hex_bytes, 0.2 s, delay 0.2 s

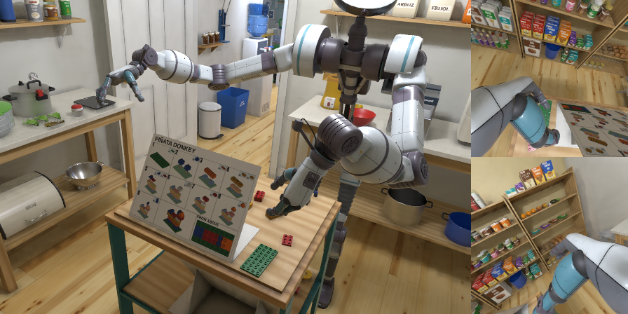R -412 427 1278, 27 59 -76, -94 0 -33, 119, tips 21 -14 152, 30 130 154, 6 130 155. L 135 529 801, -44 70 57, 17 -56 81, 34, tips 21 -21 153, 21 -96 154, 8 -54 93. Base. Camera 1628, 3 45 89, 100 -6 0

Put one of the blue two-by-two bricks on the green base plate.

80080080080080080000080080080080080080080080080075A9D39E592F8FF82FB5F800800800800800800800800800800800800
